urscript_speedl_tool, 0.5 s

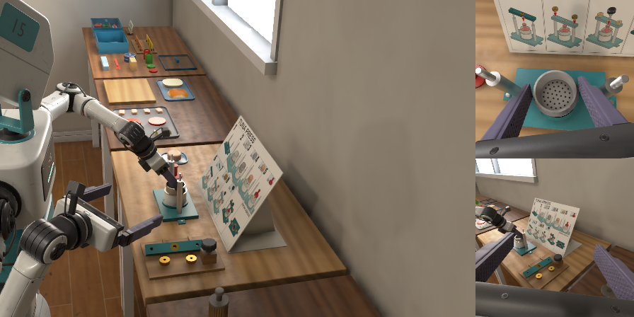R -184 671 1058, 43 23 87, 85 21 -48, 128. L -142 984 1693, 50 82 27, 47 0 -88, 75. Base. Camera 1926, 3 46 89, 100 -6 0

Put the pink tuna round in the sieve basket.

speedl(in_tool([0.000, 0.000, 0.000, 0.00, 0.00, 0.00]), a=5) # right
rq_move(0) # right
speedl(in_tool([-0.024, -0.008, -0.097, 0.00, 0.00, 0.00]), a=5) # left
rq_move(106) # left
set_base([0.000, 0.000, 0.000])
